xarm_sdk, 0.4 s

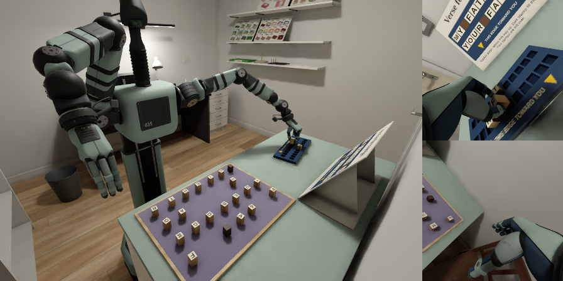R 483 -291 303, 0 0 -100, 100 0 0, 81, tips 13 -10 103, 18 89 104, 3 90 105, -11 90 102. L 451 655 62, 0 0 -100, -99 -16 0, 7, tips 14 -26 104, 13 -53 105, 6 -38 53, -8 -36 47. Base. Camera 885 -354 561, -67 59 -45, 67 74 -1
right.set_servo_cartesian([482.7, -290.7, 302.9, -179.9, 0.0, 90.0])
right.set_gripper_position(850)
right.move_thumb(12.5, -10.3, 103.3)
right.move_index(17.8, 89.0, 104.3)
right.move_middle(3.3, 89.6, 105.3)
right.move_ring(-10.5, 89.9, 102.2)
left.set_servo_cartesian([450.9, 654.9, 61.7, 179.9, 0.3, -81.0])
left.set_gripper_position(76)
left.move_thumb(14.2, -25.6, 104.5)
left.move_index(13.5, -52.8, 105.2)
left.move_middle(5.6, -38.0, 52.7)
left.move_ring(-8.2, -35.7, 47.0)
base.move(0.0, 0.0, 0.0)

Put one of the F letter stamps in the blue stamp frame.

right.set_servo_cartesian([482.2, -291.3, 302.9, -179.9, -0.1, 90.0])
left.set_servo_cartesian([415.2, 647.5, 77.4, 180.3, 9.0, -80.4])
left.set_gripper_position(0)
left.move_thumb(14.4, -40.2, 99.7)
left.move_index(15.3, -39.1, 100.4)
left.move_middle(5.6, -38.0, 52.5)
left.move_ring(-8.2, -35.3, 47.3)
base.move(0.0, 0.2, 0.0)
